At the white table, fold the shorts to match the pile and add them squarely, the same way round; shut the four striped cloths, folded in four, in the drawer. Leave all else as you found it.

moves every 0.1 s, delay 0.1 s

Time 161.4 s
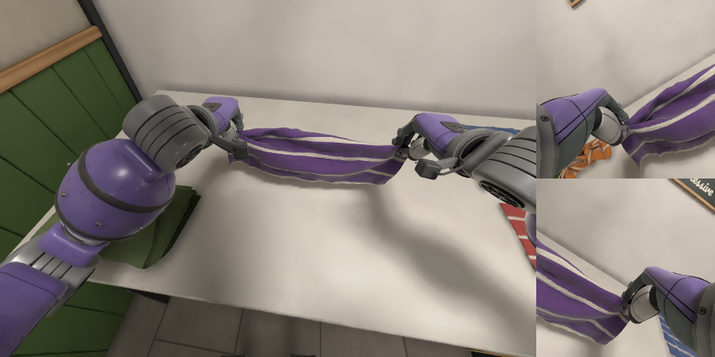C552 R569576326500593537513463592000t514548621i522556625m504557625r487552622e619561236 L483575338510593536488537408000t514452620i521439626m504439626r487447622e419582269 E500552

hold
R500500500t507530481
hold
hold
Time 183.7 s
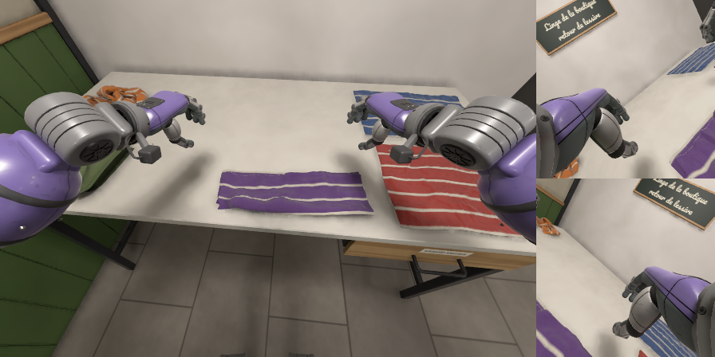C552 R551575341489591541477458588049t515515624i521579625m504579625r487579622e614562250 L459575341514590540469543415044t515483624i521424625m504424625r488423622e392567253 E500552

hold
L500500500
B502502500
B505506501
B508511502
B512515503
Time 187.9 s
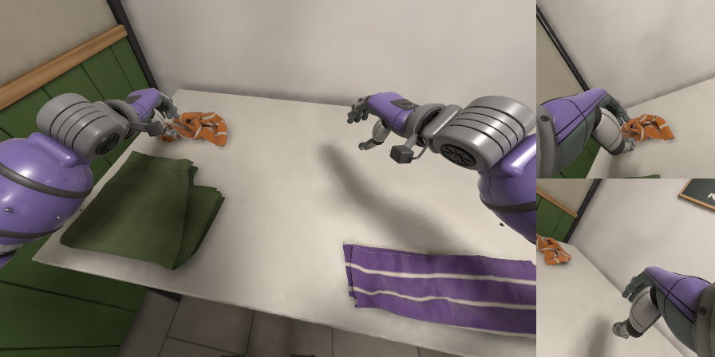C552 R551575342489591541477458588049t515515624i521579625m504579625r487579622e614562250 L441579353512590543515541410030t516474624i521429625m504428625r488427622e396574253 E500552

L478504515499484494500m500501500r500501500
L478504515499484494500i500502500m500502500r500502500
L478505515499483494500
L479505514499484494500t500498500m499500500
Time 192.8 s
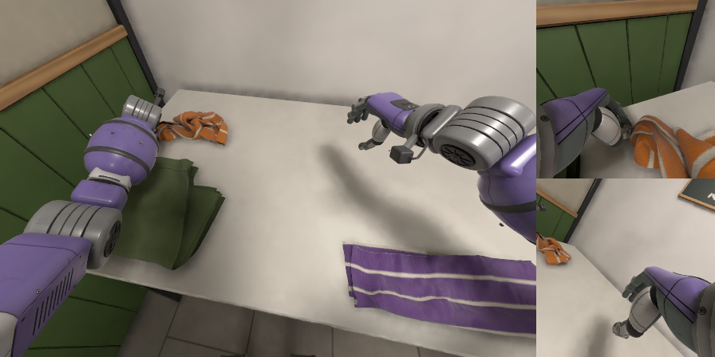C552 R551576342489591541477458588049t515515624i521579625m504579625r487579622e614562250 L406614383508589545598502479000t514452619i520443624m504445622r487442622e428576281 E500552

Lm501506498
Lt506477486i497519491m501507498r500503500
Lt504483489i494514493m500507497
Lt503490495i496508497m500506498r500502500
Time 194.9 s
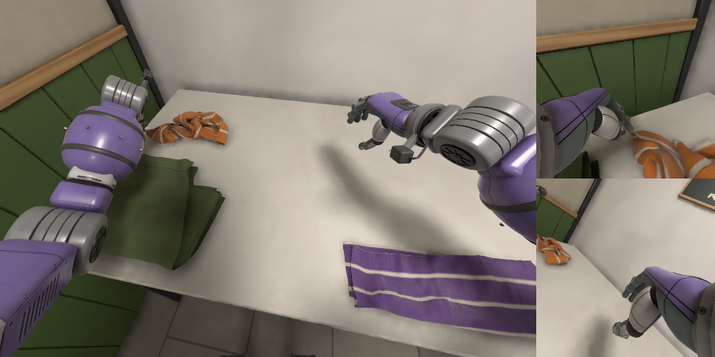C552 R551575342489591541477458588049t515515624i521579625m504579625r487579622e614562250 L405601379508589545598502479000t514437614i521452623m503447624r488450621e423576278 E500552

Lt504498499i498509495m501506497
Lt504495497i498511494m501507496r500499500
L500499500500501500500t504496498i499509496m501507497r500498500
L499499500500504501500t504506504i500502499m501503499r500497500
L498498501500508503500t502521510i500492503m501497501r500494500
L498498501499512504500t500527511i501488503m500494501r500493500
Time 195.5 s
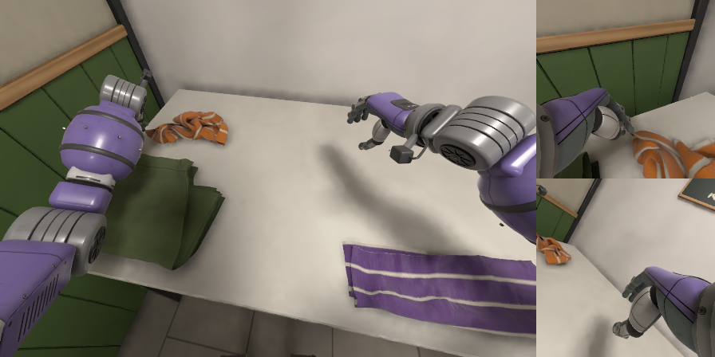C552 R551575342489591541477458588049t515515624i521579625m504579625r487579622e614562250 L405600379509589544597502477000t514437614i522454622m503448624r488449621e422576278 E500552

L498497501498515504500t500529511i502489502m500493501r500494500
L498497500498515504500t499529511i502488501m500493501r500496500
L497496500499515505500t499529511
L498496501499516505500t498530510i502487502m500492502r500497500
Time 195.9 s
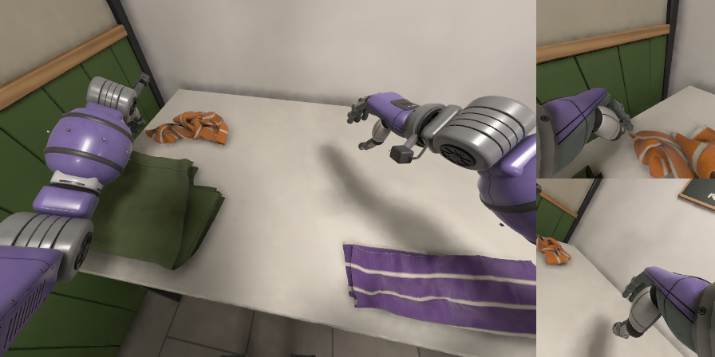C552 R551575342489591541477458588049t515515624i521579625m504579625r487579622e614562250 L404599379511591540590507458000t514440616i522450622m503446624r488441621e418576275 E500552

L498496501499516504500i502488504
L498497501499515504500t498533509i503485504m500490502r500496500
L498498501499515504500t497529509i503489504m500492502r500498500
L498499500500515503500t498525506i501489502m500493501r500497500
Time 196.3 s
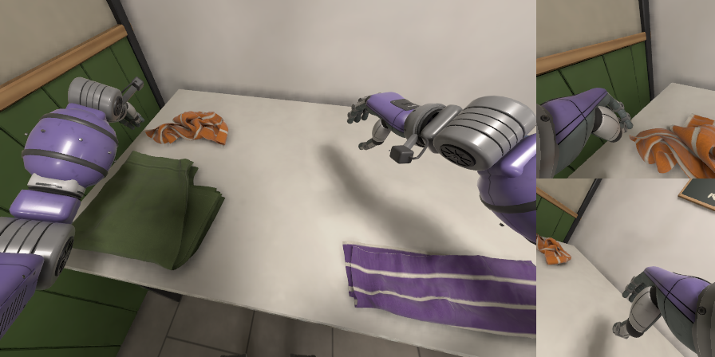C552 R551575342489591541477458588049t515515624i521579625m504579625r487579622e614562250 L403598379514592536577512438000t514449619i524443623m503442624r488438621e413574273 E500552

L498501500501516503500i499497500
L498502500501515503500t501504500i498497500m501498500r500497500
L498502500501515502500t502502499m501498500e487494494
L498502500502516501500i498499500
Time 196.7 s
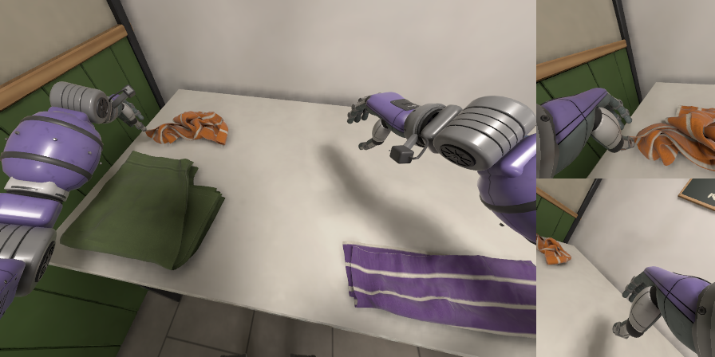C552 R551575342489591541477458588049t515515624i521579625m504579625r487579622e614562250 L403598379517593532560516422024t512473625i524433625m503435625r488435621e408573270 E500552

L498502500502516502500m500498500r500498500
L499502500501515502500
L500505501501513501500t501500500r500499500
L502512503501507501500
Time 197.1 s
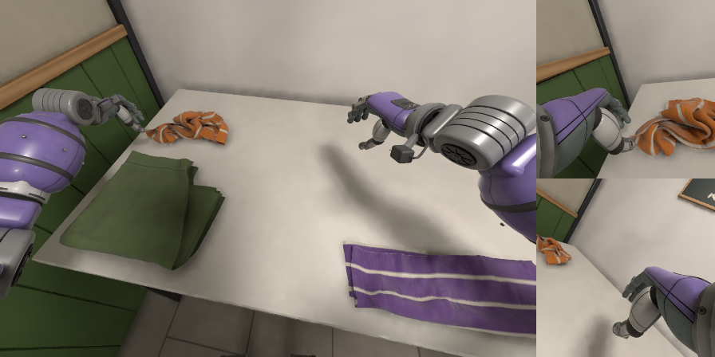C552 R551575341489591541477458588049t515515624i521579625m504579625r487579622e615562250 L402599379522593530540519410027t513474624i522432625m504433625r488432621e404570269 E500552

L504518505t501499500i499498501r500501500
L505520506500500500500t501494499i499501500m500502499
L505518506t501499500i499500500m500501500
L504513505t501497500i499502500m500501500
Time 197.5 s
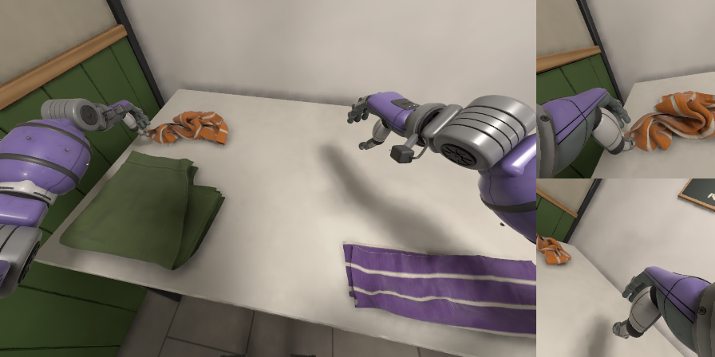C552 R551575341489591541477458588049t515515624i521579625m504579625r487579622e614562250 L404605381523593529534520408025t514472624i522431625m504433625r488433621e406571270 E500552

L502509503t500502500i500501500
Lt500502500
hold
hold
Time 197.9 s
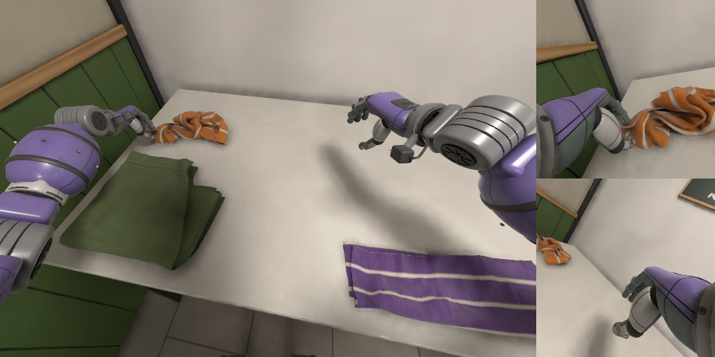C552 R551575341489591541477458588049t515515624i521579625m504579625r487579622e614562250 L405610382523593529534520408024t515472624i521433625m504434625r488433621e408571271 E500552

Lt500499500i500501500m500501500r500501500
Lt500497500r500505500
Lt500499500r500501500
Lt500497500i500501500m500501500r500504500
Lt501492498i500505499m500503499r500504500
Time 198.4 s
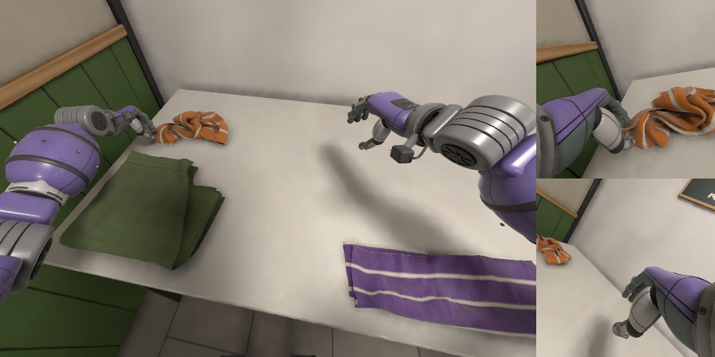C552 R551575341489591541477458588049t515515624i521579625m504579625r487579622e614562250 L405610382523593529534520408022t515471624i521434625m504435625r488436621e408571271 E500552

Lt500497500i500503500m500503500r500502500
Lt500498500i500501500m500501500r500502500
Lt499503502i500499501r500499500
Lt500499500i500501500m500501500r500502500
Lt501492498i500505499m500503500r500503500
Lt500498500i500503500r500501500
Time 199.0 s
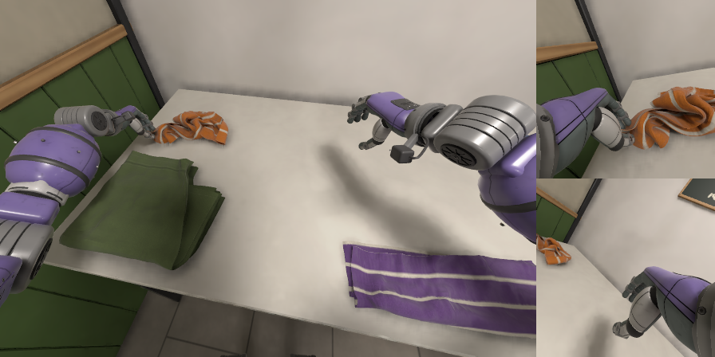C552 R551575341489591541477458588049t515515624i521579625m504579625r487579622e614562250 L405609382523593529534520408014t515467624i521438625m504438625r488440621e408571271 E500552

Lt500498500m500499500r500502500
Lt500493498i499503499m500501499r500502500
Lt501485495i499508497m500504498r500503500
Lt501486495
Lt501492497
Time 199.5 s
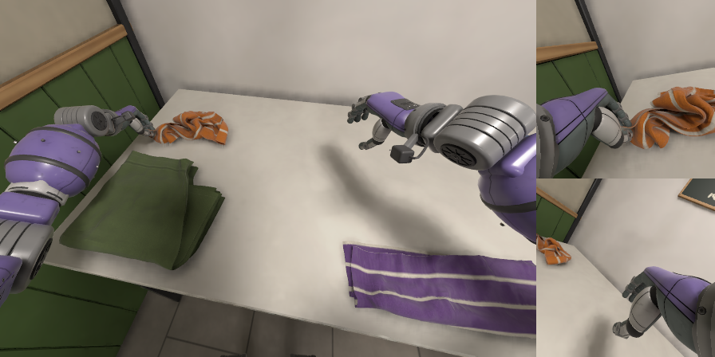C552 R551575341489591541477458588049t515515624i521579625m504579625r487579622e614562250 L405609382523593529534520408000t516457622i520443624m504441624r488443621e408571271 E500552

Lr500501500
Lt501493497i500506498m500501500
hold
hold
Lm500501500
Lr500501500
hold
Lt501493497
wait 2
L502495500
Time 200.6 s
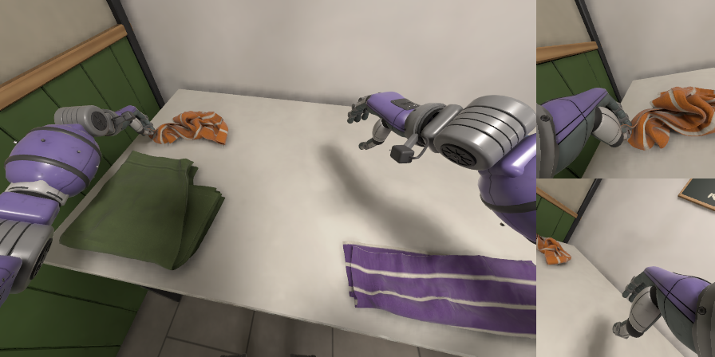C552 R551575341489591541477458588049t515515624i521579625m504579625r487579622e614562250 L405609382523593529534520408000t516455621i521443624m504444623r488445621e408571271 E500552

L503488501
L503481502
L504476502
L505474501
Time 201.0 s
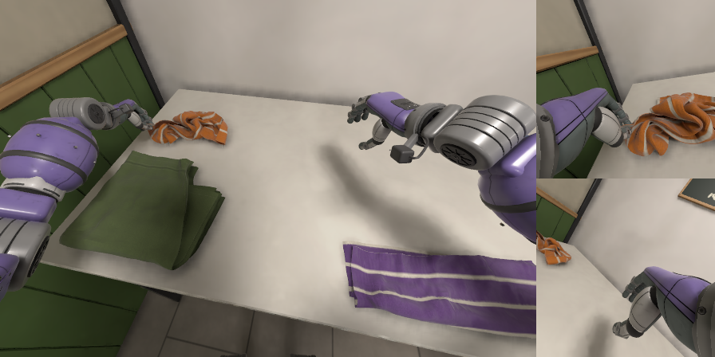C552 R551575341489591541477458588049t515515624i521579625m504579625r487579622e614562250 L406604383523593529534521408000t516455621i521443624m504444623r488445621e408570272 E500552

L506474502500501500500
L508475503501502500500
L511477504503504500500
L512479504504504501500
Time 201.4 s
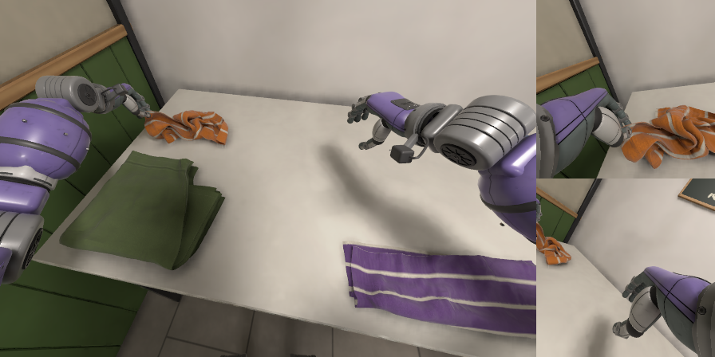C552 R551575341489591541477458588049t515515624i521579625m504579625r487579622e614562250 L409593384523593530532522408000t516455621i521443624m504444623r488445621e407568273 E500552

L514478505504505501500
L515478505504505500500
L514479505504505500500
L513478505504505501500
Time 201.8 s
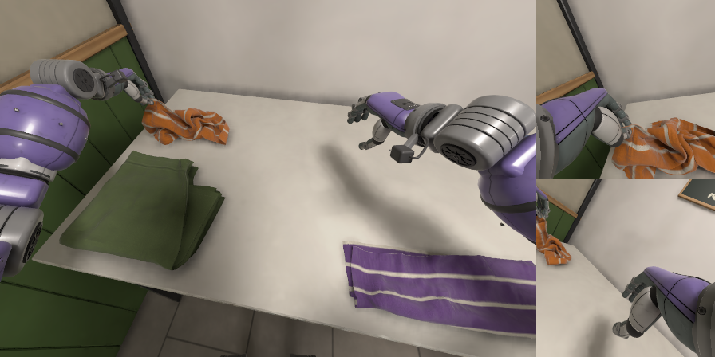C552 R551575341489591541477458588049t515515624i521579625m504579625r487579622e614562250 L415583386525591534525528407000t516455621i521443624m504444623r488445621e407566275 E500552

L514478504504505501500
L515479504505505501500
L514479505505505501500
L511483504503504500500
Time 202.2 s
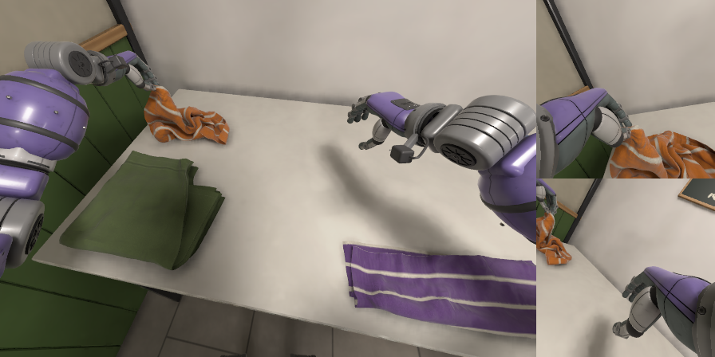C552 R551575341489591541477458588049t515515624i521579625m504579625r487579622e614562250 L421574388526589538517534408000t516455621i521443624m504444623r488445621e408564277 E500552

L508488503502503500500
L504494502
hold
L500500500
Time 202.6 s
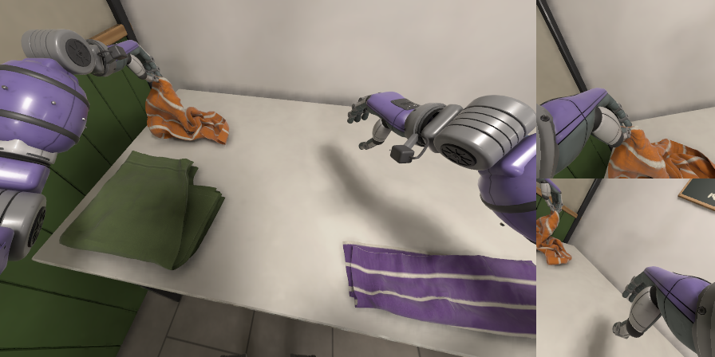C552 R551575341489591541477458588049t515515624i521579625m504579625r487579622e614562250 L424569389527588539514537408000t516455621i521443624m504444623r488445621e409563279 E500552

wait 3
R501500500501501502500 L503495500501501500500
R501499500502503504500 L506489499
R502499499503504505500 L510481499502502499500e498493502
R502500499504505507500r500501500 L512477499502503499500
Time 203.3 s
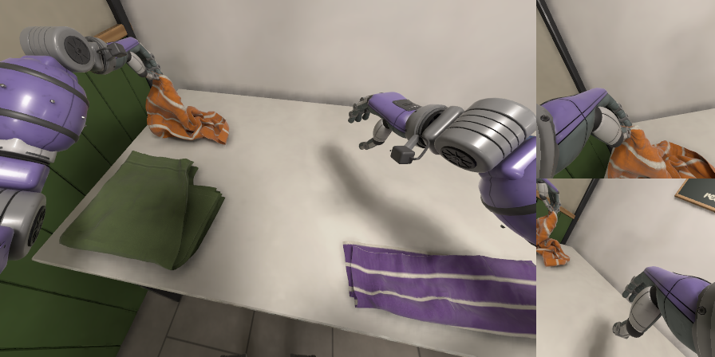C552 R551575342487590542480456587049t515515624i521579625m504579625r487579622e615563249 L425567389527588540513538408000t516455621i521443624m504444623r488445621e409562279 E500552

R502499499505506508500 L513475499503503499500
R502499499505506508500 L515476499503503499500
R502499500504506507500 L514475499502503499500
R502500500504506507500t500499500i500501500 L514475498502503499500
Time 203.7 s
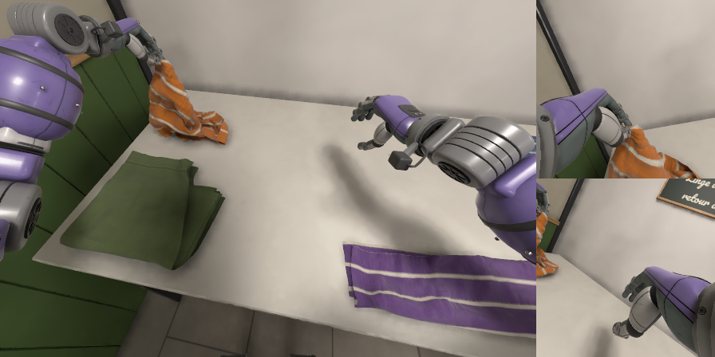C552 R552575341481585550492448585050t515515624i521579625m504579625r487580622e614567244 L431557389530586542510541409000t516455621i521443624m504444623r488445621e409559281 E500552

R502500500505506508500 L514475499503503499500
R502499499505506508500 L513475499503503499500
R502499499504506508500 L513475499502503499500
R502499499504507508500m500501500 L514475499502503499500
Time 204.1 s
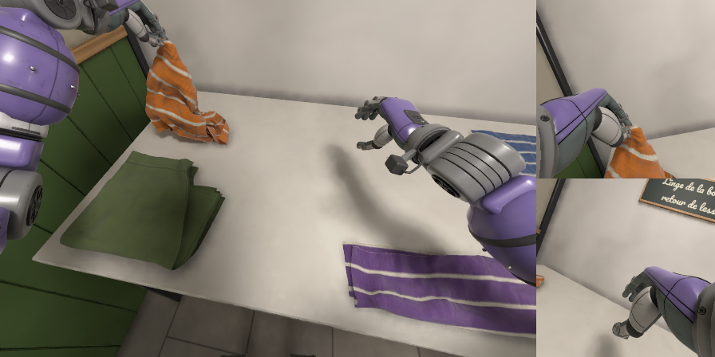C552 R553574342477579557506443582051t515514624i521580625m504579625r487580622e611573240 L437546389533584544507544411000t516455621i521443624m504444623r488445621e410556283 E500552

R503500500505507507500 L515475499503503499500
R502500500505506507500 L514476499503503499500
R502500500504505508500 L514475499503503499500
R502499499503505509500t500499500i500501500r500501500 L515476498503503499500
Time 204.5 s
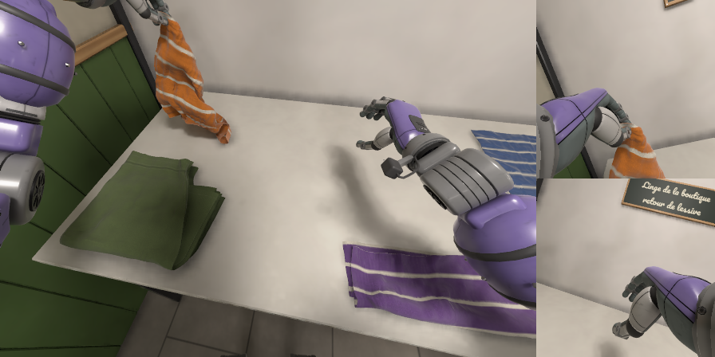C552 R554573342474572564520439577051t515514624i521580625m503580625r487580622e605581236 L443535388536581546503548412000t516455621i521443624m504444623r488445621e413552287 E500552

R503500500501504509500 L516477498503502500500
R503500500500502510500m501501500r500501500 L517477498503501500500
R503500500499501511500 L519478498504501500500
R503499500499501511500t500499500m500501500r500501500e500501496 L519479498504501500500
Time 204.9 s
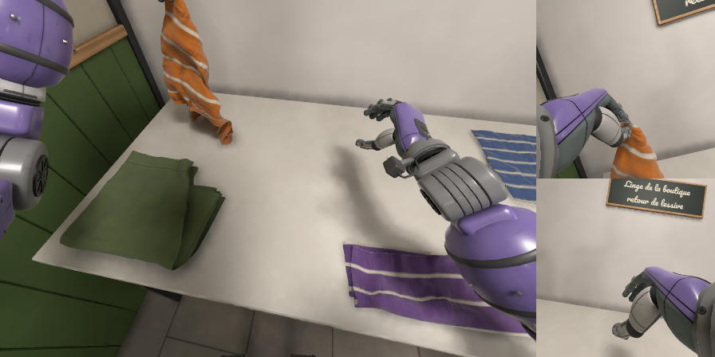C552 R555573342468566567533441574052t515513624i521581625m504580625r487581622e601585233 L451524388538579548501552414000t516455621i521443624m504444623r488445621e415548290 E500552

R502500500499500510500 L518479499503501500500
R503500500499501510500i500501500 L518478499503501500500
R503499500499501511500 L518478498504501501500
R502499500499501511500m500501500r500501500 L519478498504501501500
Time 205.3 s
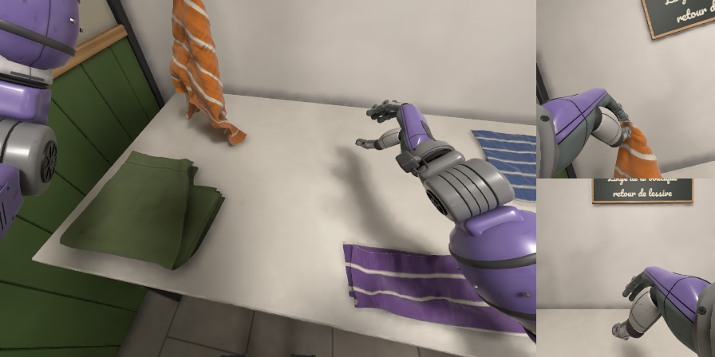C552 R555573342458561567543449574054t515512624i521581625m504581625r487582622e601586231 L458515387539577551499556417000t516455621i521443624m504444623r488445621e419544293 E500552

R503500500499501511500 L518478498504501500500
R503500500499501511500t500499500 L518478498504501500500
R503500500499501511500 L519478498504501500500
R502500500499501511500 L519480498503501500500
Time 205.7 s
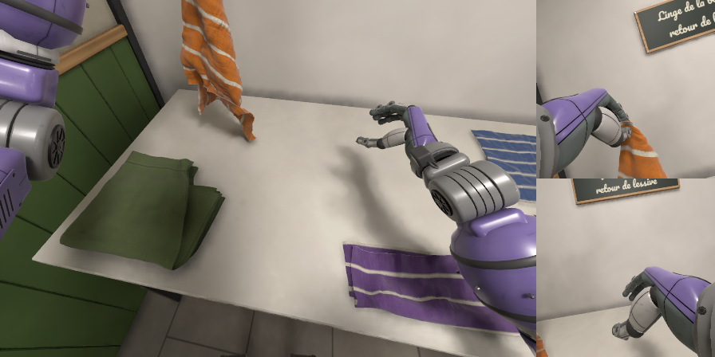C552 R556572342449555567552458574054t515512624i522581625m504582625r487582621e599588230 L467505386539574555498561421000t516455621i521443624m504444623r488445621e424540295 E500552

R502500500498501510500 L522485497502500500500
R502501500497502509500i499501500m500501500 L525491496502500500500
R502501500497502509500 L528494495
R501501500497502510500i500501500 L529495495
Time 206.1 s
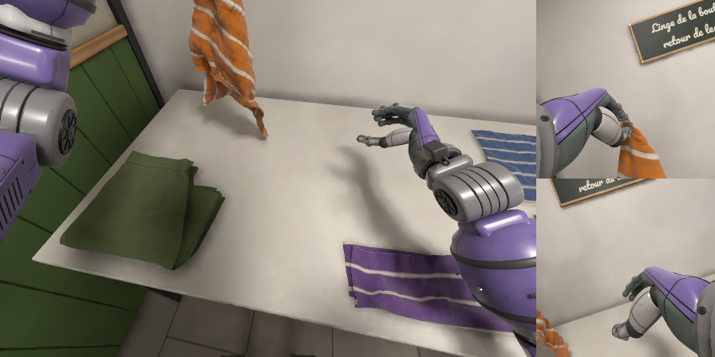C552 R557572342443548566559468574055t515512624i521582625m504582625r487582621e597590229 L476498385539572558497564423000t516455621i521443624m504444623r488445621e429537298 E500552

R502500500497502510500 L528495495
R502500500496503510500t500499500r500501500 L528495494501500500500e511495503
R501501500496503510500 L528495494e513495503
R501500500497502510500 L527494495501499500500e517494504
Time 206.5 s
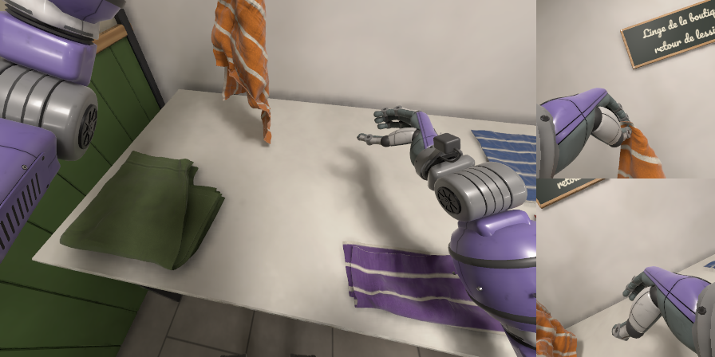C552 R558572342438543566565482573056t515511624i521582625m504583625r487583621e594592229 L489496383539571558497564423000t516455621i521443624m504444623r488445621e435535300 E500552

R502501500497502509500 L528495495501500499500e514494503
R502501500497502509500i500501500 L528495495501500499500e508489502
R501500500498502508500 L522496496e505490501
R500500500498502506500 L514497497
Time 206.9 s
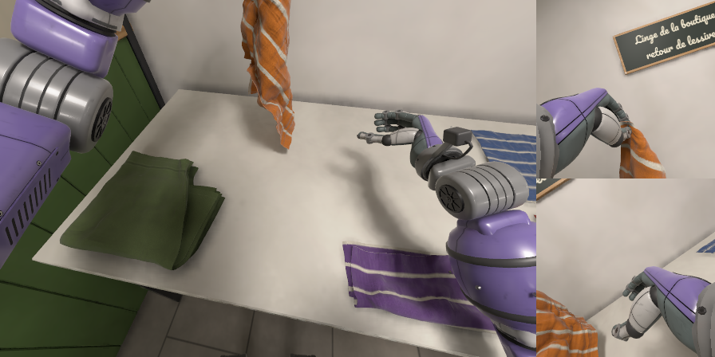C552 R558572342434537566569495572057t515511624i521583625m504583625r487583621e592593229 L501494381539570560498565424000t516455621i521443624m504444623r488445621e441532301 E500552

L507498498
L503500500
hold
L500500500
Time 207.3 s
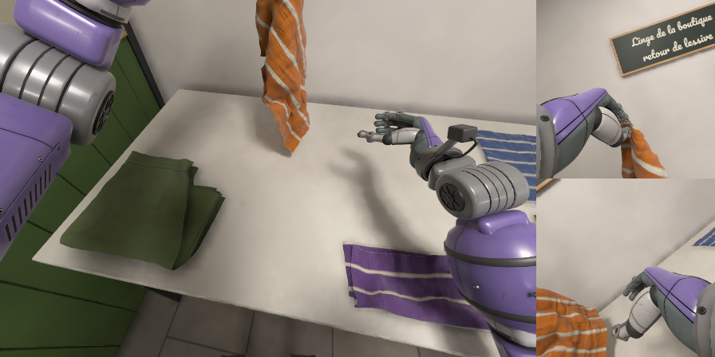C552 R558572342434534566571500571057t515511624i521583625m504583625r487583621e590594229 L505493380539570560498565424000t516455621i521443624m504444623r488445621e443530301 E500552

hold
hold
hold
hold
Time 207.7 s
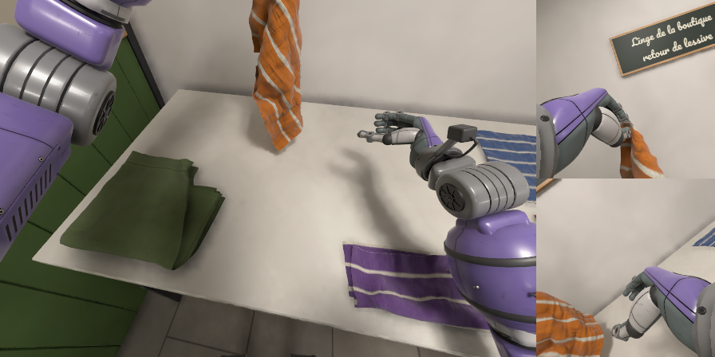C552 R558572342434534566571500571057t515511624i521583625m504583625r487583621e590594229 L505493380539570560498565424000t516455621i521443624m504444623r488445621e443530301 E500552

hold
hold
hold
hold
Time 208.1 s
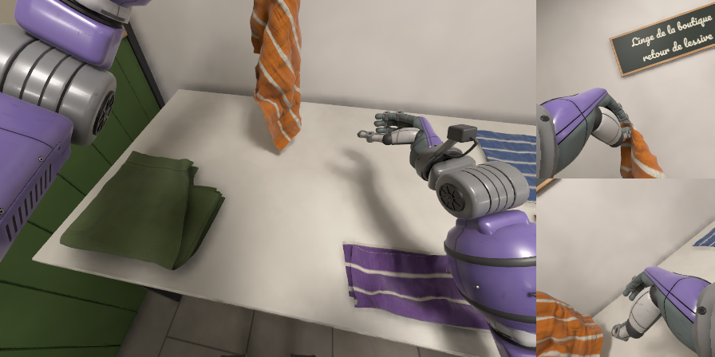C552 R558572342434534566571500571057t515511624i521583625m504583625r487583621e590594229 L505493380539570560498565424000t516455621i521443624m504444623r488445621e443530301 E500552

hold
hold
hold
hold
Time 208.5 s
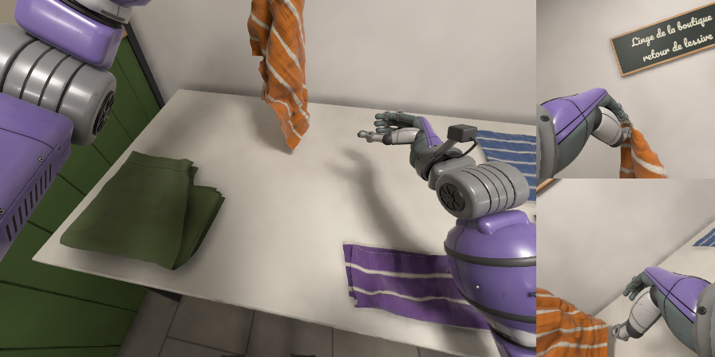C552 R558572342434534566571500571057t515511624i521583625m504583625r487583621e590594229 L505493380539570560498565424000t516455621i521443624m504444623r488445621e443530301 E500552

hold
hold
hold
hold
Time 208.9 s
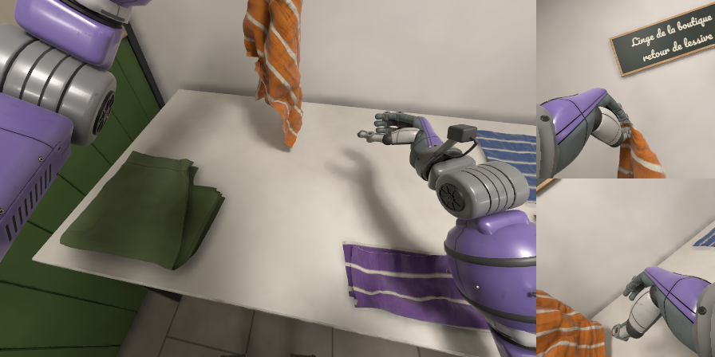C552 R558572342434534566571500571057t515511624i521583625m504583625r487583621e590594229 L505493380539570560498565424000t516455621i521443624m504444623r488445621e443530301 E500552

hold
hold
hold
hold
